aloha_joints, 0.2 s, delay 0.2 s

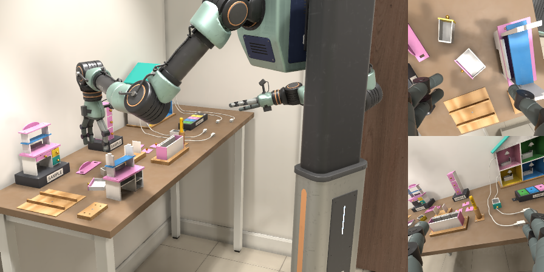R joints -10 15 97 86 -40 29, 529 -169 176, 73 64 -26, 57 -77 -28, 126, tips 0 -75 146, 12 74 147, -12 74 147. L joints 14 37 87 37 -101 6, 476 457 158, 0 -1 -100, -99 -13 0, 90, tips 0 54 146, 12 -53 147, -12 -53 147. Torso joints 849. Base. Camera -977 1033 682, 78 -54 -31, -57 -82 -1
[0.241, 0.643, 1.512, 0.647, -1.766, 0.100, 0.71, 0.000, 0.054, 0.146, 0.012, -0.053, 0.147, -0.012, -0.053, 0.147, -0.180, 0.261, 1.688, 1.502, -0.706, 0.503, 1.00, 0.000, -0.075, 0.146, 0.012, 0.074, 0.147, -0.012, 0.074, 0.147, 0.849, 0.000, 0.000, 0.000]

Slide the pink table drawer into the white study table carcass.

[0.470, 0.572, 1.199, 0.511, -1.719, -0.367, 0.72, 0.000, 0.054, 0.146, 0.012, -0.053, 0.147, -0.012, -0.054, 0.147, -0.183, 0.262, 1.690, 1.503, -0.706, 0.502, 1.00, 0.000, -0.075, 0.146, 0.012, 0.074, 0.147, -0.012, 0.074, 0.147, 0.849, 0.000, 0.000, 0.000]
